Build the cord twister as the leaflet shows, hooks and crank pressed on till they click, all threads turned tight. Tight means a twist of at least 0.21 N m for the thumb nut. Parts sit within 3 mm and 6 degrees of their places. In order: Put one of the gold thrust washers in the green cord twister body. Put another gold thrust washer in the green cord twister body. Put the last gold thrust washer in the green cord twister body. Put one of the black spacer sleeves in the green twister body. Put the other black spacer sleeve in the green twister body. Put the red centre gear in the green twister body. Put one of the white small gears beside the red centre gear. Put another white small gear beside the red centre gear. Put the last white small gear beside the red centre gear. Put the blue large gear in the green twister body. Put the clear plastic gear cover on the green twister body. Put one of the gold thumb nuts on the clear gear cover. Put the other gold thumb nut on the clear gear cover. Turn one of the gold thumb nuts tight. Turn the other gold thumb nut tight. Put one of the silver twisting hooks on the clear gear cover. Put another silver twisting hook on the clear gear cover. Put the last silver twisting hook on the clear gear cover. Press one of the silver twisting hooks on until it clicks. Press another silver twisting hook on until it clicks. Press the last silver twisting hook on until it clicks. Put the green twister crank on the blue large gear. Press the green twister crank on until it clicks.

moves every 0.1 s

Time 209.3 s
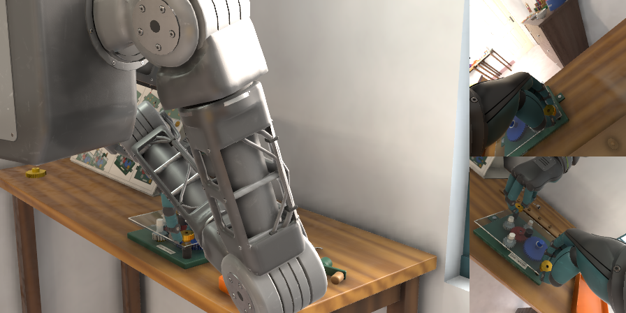C514 R479603535498600499568502573020t515529624i524564625m505564625r490543556e512584445 L473602582500600500584500554020t514471624i524437625m506436625r490457556e416524580

Rt501513497i499492498m500494498 Lt500489497i499504499m500505498
Rt500503500i500498500m500498500 Lt500497500i500501500m500501500
Rt500499500i500502500m500501500 Lt500501500i500499500m500499500
Rt500497500i499504500m500504500 Lt500503500i500497500m500497500
Rt500495499i499506499m500506499r500500501 Lt500504500i500496500m500495500
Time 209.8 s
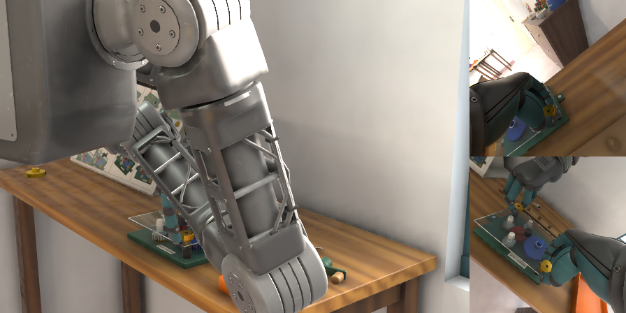C514 R479603535499600499568502573026t515526625i524567626m506567625r490543556e512584445 L473603582500600500584500554026t514474624i524434625m506433625r490457556e416524580

Rt499495500i499505500m500506500r500498505
Ri500503500m500503500r500499505 Lr500500501
Rt500499500r500499505 Lt501501500i500498500m500499500r500502505
R500500500500493500500m501499500r500499505 L501500500500494500500r500501505
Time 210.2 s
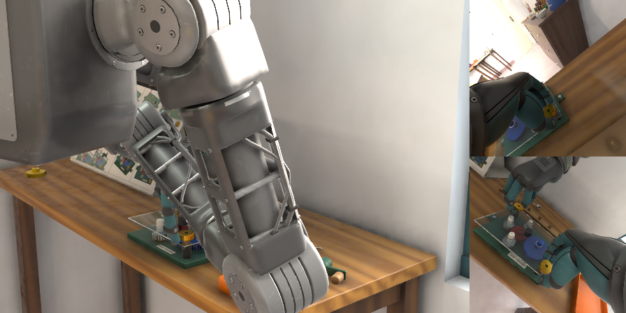C514 R479603535499600499568502574034t515523624i524571625m506571625r490541562e512584445 L473603582500600500584500554031t514476624i524431625m506430625r490458559e416524580

R501501500500472500500r500499505 L501500500500473500500r500501505
R501501500500452500500e552481485 L500500501500452500500i499499500r500501505e476507507
R501500500500442500500 L499500501500442500500
R500499501501440501500 L500499501500440500500i500499500r500501503e455505510
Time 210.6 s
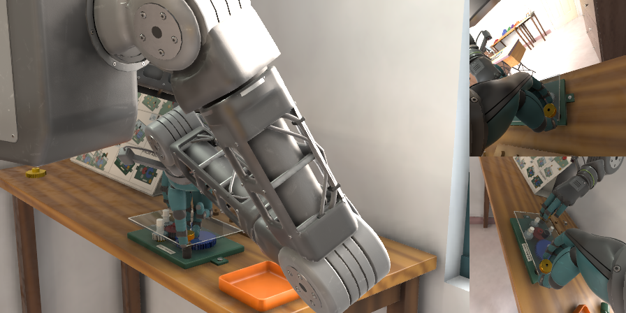C514 R480604535500600498509502600033t515523624i524571625m507570625r490541566e529577441 L473603582499600501534500594032t515477624i523430625m506430625r490459565e408526582

R499499501501440502500 L499500500500440499500
R500499500500441502500 L499500500500440499500e445500508
R501499500500442501500 L499500500500442499500
R500498501500444501500 L499499501500443499500
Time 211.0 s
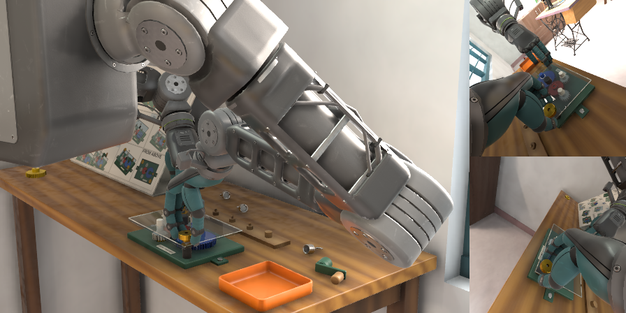C514 R480604535500600498441502580033t515523624i524571625m507570625r490541566e547563444 L473603582499600501463498593032t515477624i524429625m506430625r490460566e387527585

R500499501500447502500 L499500500500447499500e452492499
R499499501500450502500 L499500499500450499500e461484499
R499499501500455501500 L499500499500456499500
R499499501500462501500 L500499499500463498500e481482500
